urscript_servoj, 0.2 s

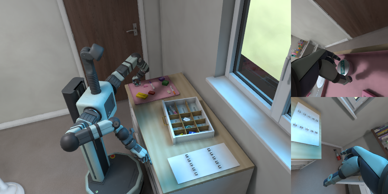R joints 160 64 38 129 71 7 -20, 440 -331 992, 1 0 -100, 97 -25 1, 61, tips 13 -11 103, 12 90 104, 5 37 62, -8 34 55. L joints 131 62 -43 77 37 -31 78, 79 696 769, -1 -1 -100, 98 -22 0, 39, tips 12 -4 105, 13 -75 106, 6 -37 62, -9 -34 55. Torso joints 670. Base. Camera 742 -1071 2025, -25 76 -60, 96 25 -9
servoj([2.7851, 1.1101, 0.6606, 2.2445, 1.2475, 0.1167, -0.3453]) # right
rq_move(62) # right
set_thumb([0.013, -0.011, 0.103]) # right
set_index([0.012, 0.090, 0.104]) # right
set_middle([0.005, 0.037, 0.062]) # right
set_ring([-0.008, 0.034, 0.055]) # right
servoj([2.2803, 1.0816, -0.7587, 1.3485, 0.6371, -0.5344, 1.3581]) # left
rq_move(130) # left
set_thumb([0.012, -0.004, 0.105]) # left
set_index([0.013, -0.075, 0.106]) # left
set_middle([0.006, -0.037, 0.062]) # left
set_ring([-0.009, -0.034, 0.055]) # left
set_torso([0.670])
set_base([0.000, 0.000, 0.0000])

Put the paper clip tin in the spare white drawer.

set_thumb([0.013, -0.010, 0.103]) # right
set_index([0.013, 0.089, 0.104]) # right
servoj([2.2613, 1.0916, -0.7389, 1.3400, 0.6373, -0.5280, 1.3604]) # left
rq_move(141) # left
set_thumb([0.012, -0.006, 0.105]) # left
set_index([0.013, -0.073, 0.106]) # left
set_base([0.000, 0.000, -0.0001])
